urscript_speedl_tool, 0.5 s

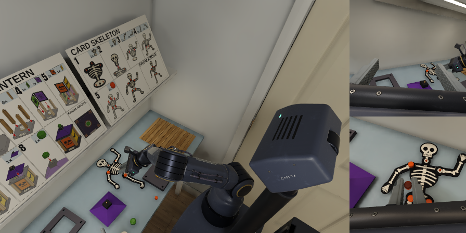R -180 984 584, -70 71 2, 3 0 100, 14. L -215 807 203, -52 7 85, 85 -6 52, 110. Base. Camera 1053, 7 70 71, 100 -10 0

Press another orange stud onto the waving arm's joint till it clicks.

speedl(in_tool([0.004, 0.024, 0.016, -0.08, 0.00, 0.07]), a=5) # right
rq_move(255) # right
speedl(in_tool([0.000, 0.000, 0.000, 0.00, 0.00, 0.00]), a=5) # left
rq_move(0) # left
set_base([0.000, 0.000, 0.000])
